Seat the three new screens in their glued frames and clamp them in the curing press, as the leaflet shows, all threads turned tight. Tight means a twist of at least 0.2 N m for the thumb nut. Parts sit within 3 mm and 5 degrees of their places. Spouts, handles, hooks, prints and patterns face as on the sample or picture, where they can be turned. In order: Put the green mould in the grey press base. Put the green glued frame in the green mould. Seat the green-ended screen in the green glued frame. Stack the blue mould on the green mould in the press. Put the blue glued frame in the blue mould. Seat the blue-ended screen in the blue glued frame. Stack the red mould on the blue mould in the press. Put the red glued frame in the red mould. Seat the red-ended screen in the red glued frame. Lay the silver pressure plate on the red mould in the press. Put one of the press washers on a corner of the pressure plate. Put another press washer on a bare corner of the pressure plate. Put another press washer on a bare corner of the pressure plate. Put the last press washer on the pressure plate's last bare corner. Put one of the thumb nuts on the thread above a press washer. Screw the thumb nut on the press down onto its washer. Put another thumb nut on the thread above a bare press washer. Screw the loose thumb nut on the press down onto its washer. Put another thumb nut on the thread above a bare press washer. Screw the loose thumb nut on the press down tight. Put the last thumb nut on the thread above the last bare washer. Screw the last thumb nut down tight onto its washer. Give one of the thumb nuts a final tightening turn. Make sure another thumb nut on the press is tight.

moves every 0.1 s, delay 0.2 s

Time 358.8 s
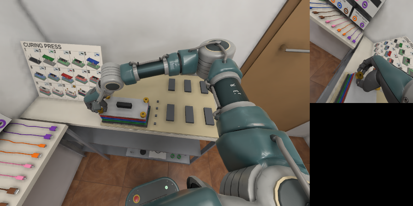C554 R438616326499600500402499520019t513530624i525563625m506564625r490543556l478542551e544555329 E483553

R500500499500500500500
hold
hold
hold
hold
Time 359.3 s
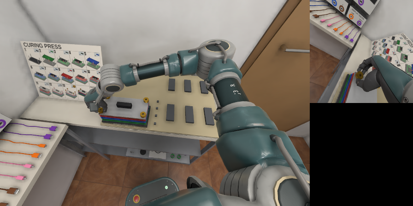C554 R438616326499600500403499523019t514530624i525564625m506564625r490543556l478542551e544555330 E483553

R499499498500501500500
R499499498500504500500t508524491i496486495m500488494
R498499498501508499500t509527489i496484495m500486494
R498499498501510499500t509528489
R499499498500509500500
R499499498500506500500
hold
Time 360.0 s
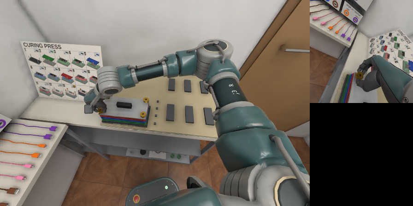C554 R438616326500600501406500533018t514530624i524563626m506563625r490543556l478542551e542555330 E483553

hold
R499499498500504500500
R499499498500507500500
R499499498500506500500
hold
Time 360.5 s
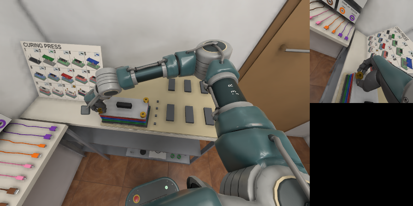C554 R438616326500600500408500540018t514530624i524563626m506563625r490543556l478542551e542555330 E483553

hold
Rt511529488i497484494
R499499498500501500500
R499499498500506500500
R499499498500510500500
R498499497500508501500
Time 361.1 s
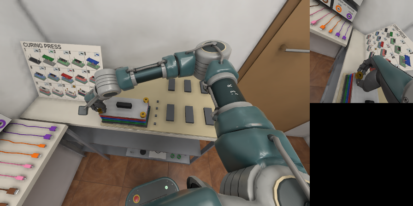C554 R438616326500600500410500544018t514530624i524564626m506562624r490543556l478542551e541556329 E483553

hold
R498499497500501500500
hold
R498499498500501500500
R499499498500504500500
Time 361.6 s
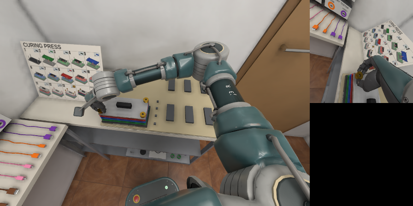C554 R438616326500600500415499552018t513530624i524563626m506562624r490543556l478542551e540557329 E483553

R499499497500507500500t513529488e495497500
R498499497500506500500
hold
hold
R498499497500504500500
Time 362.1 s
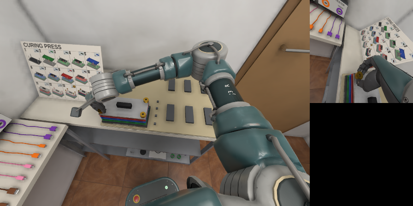C554 R438616326500600501418499558018t513530624i524563626m506562624r490543556l478542551e539556330 E483553

R498499497500507500500
R498499497500506500500
Rt514529487
hold
hold
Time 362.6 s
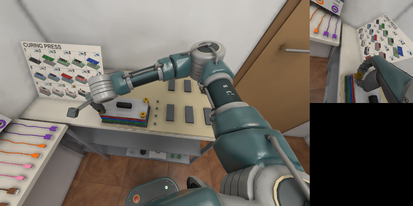C554 R438616326500600501423499563018t513530624i524563626m506562624r490543556l478542551e538556330 E483553

R498499497500504500500
R498499497500507500500
R498499497500506500500
hold
Rt515529488
hold
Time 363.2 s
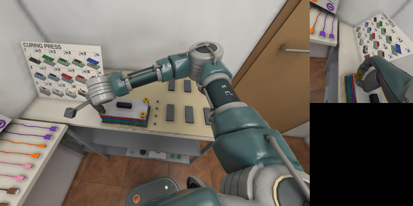C554 R438616326500600501427499568018t513530624i524563626m506561624r490543556l478542551e536557329 E483553

Rt512523492i498488496m499491496
R498498497t504508498i499496499m500497499
Rt500499500i500501500m500501500
Rt500499500i500501500
Rt501499500i500502500m500502500
R499498498t501499500i500502500m500502500
R499497499t501495500i500505500m500505500r500499501l500499501
R500494499t502492500i500507500m500509500r500500503
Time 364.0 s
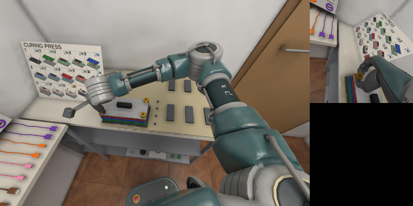C554 R438616326500600501427499569023t512527624i524565626m506564625r490543556l478542551e536557330 E483553

R500492499t502494500r500499504l501498505
Rt501498500m500503500l501499504
R500498499r500497504l501498504
Rr500498504l501499503
hold
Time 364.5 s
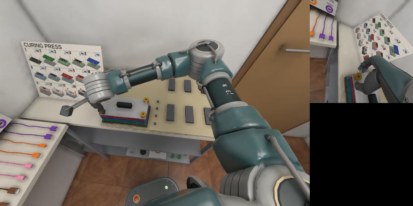C554 R438613326500600500427499569038t514520624i524573626m506573625r490542560l479540555e536555330 E483553

Rr500500502l500500502
Rt501500500r500500502
R499500499
R498500499l500501501
hold
R499500499
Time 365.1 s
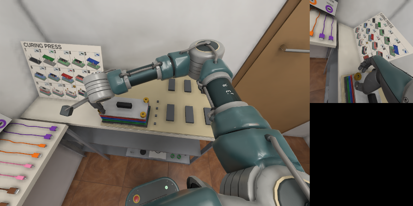C554 R438613326500600501427499569037t515521624i524573626m506573625r490540565l479538559e536555330 E483553

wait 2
R501494499t500502500i500498500
R503488498500497500500t500507499i500495499m500497499r500500499l500500499
R510489497500485500500t500502500i500498500m500499500r500500501l500499500
R517495497500473499500t500506499i500497499m500497499r500500499l500500499
R522498497500465499500t500498501i500501500m500500501r500500501l500500501
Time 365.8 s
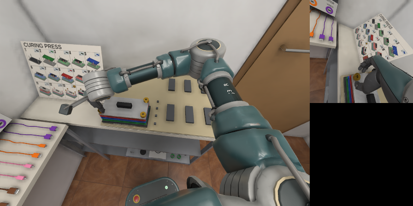C554 R439610326500600500424499565031t515524624i524570625m506571625r490540565l479539559e540554330 E483553

R523499496500462500500
R522499496500462500500
R522499496500463500500i500501500
R522499496500463500500
R523499496500461499500e510505498
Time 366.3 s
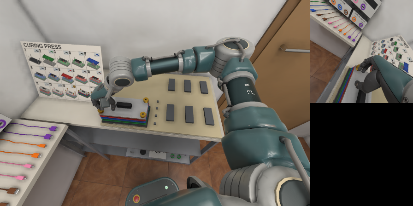C554 R449609324500600501401500512033t515523625i524570625m506571625r490540566l478539560e555553328 E483553

R524500496500460499500e503505499
R524498497500459499500
R525499496500458499500
R525500495500458499500
R525500496500458499500e487504503
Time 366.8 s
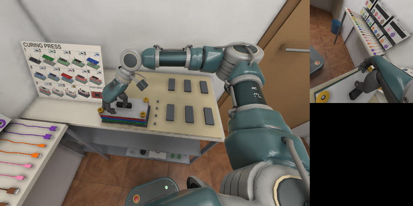C554 R464608323500600501422501437033t515523625i524571625m506571626r490540566l478539560e560558327 E483553

R525500496500458498500e487500503
R525499496500458498500e486497503
R526499496500458498500e487494503
R524501496500459498500e487494503
R521503497500463498500e490496502
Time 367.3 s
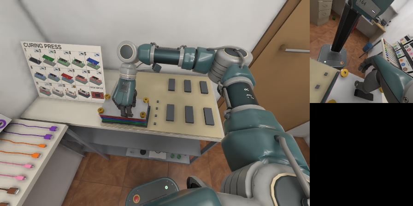C554 R477609321500600500489500401033t515523625i524571625m506571626r490540566l478539560e554558328 E483553

R515505498500472499500
R508509498501484499500
R502509498501493499500
R500504499
hold
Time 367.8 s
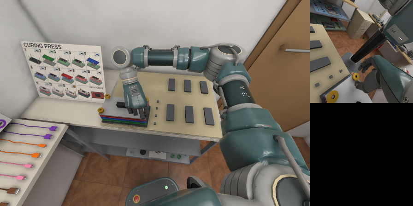C554 R486611320500600500538500407033t515523625i524571625m506571626r490540566l478539560e551558329 E483553

hold
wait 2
R500506499500500499500
R500511500499500499500
R500510500
R499506499t500504500i500498501m500497500
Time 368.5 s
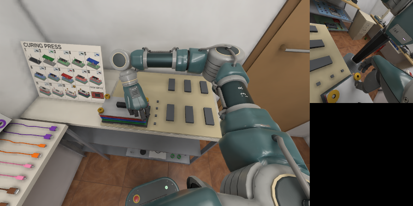C554 R486613320501600500539499408033t515523625i524571625m506571626r490540566l478539560e550559329 E483553

Rt500506500i500496501m500495500
R499501499t500506500i500495500m500494500
Rt500502499i500497499m500499499
R500500499t500508498i499495499m500496499r500500499l501500499
Rt501515496i499492498m500493497r500500497l501500497
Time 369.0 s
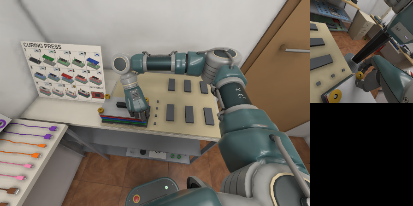C554 R486616320501600499539499408023t515528625i524567626m506566626r490540566l478539560e550560329 E483553

Rt502522493i499489497m500489496
R499499499500504500500t503525491i498487496m500488495r500500497l501500497
R500499498501524500500t503525490m499488495r500500497l501500497
R500498497501545500500t503524491e534500493
R500498497500545501500r500500497l500500498
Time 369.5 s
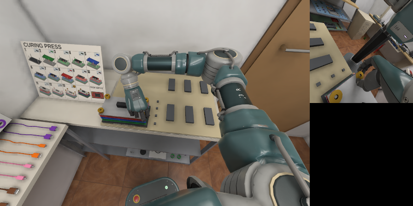C554 R486616320502600500525499403019t515531624i524565625m506565625r491540562l480539556e554561328 E483553

R499498498500536501500r500500497l500500498
R499498498500530500500t503523491i499489496m500490496l500500498
R499498498500529500500t502522492i499490497m500491497r499501498l500501498
R499498498500529501500t502521493e527497489
R499498498501529501500i498491497l500501499
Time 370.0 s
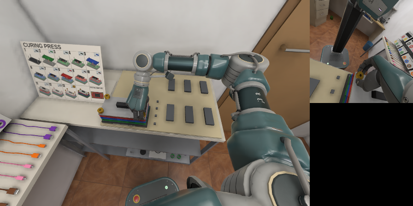C554 R486616320502600499457500410019t515531624i524564625m505564625r491540558l479540553e570561323 E483553

R499498498501529500500t502520493m500492496r500501499l500501499
R498498498500530500500t502519493
R498498499500530501500t502519494i499492498m501493497r500501499l500501499e521494488
R499498499500529501500t502520493r500501499
R499498499501529500500t502522492i499491497m500492497r500502499
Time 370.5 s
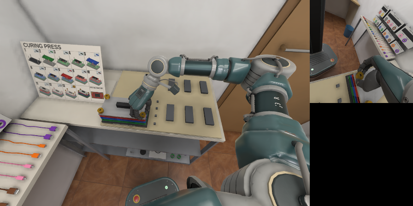C554 R486616320501600499416500446019t515530624i524564625m506564624r490541557l478541551e582559317 E483553

R499499499501529500500
R499498499500529500500
R499498499500530500500
R498498499501530500500t505521493
R498498500501528500500
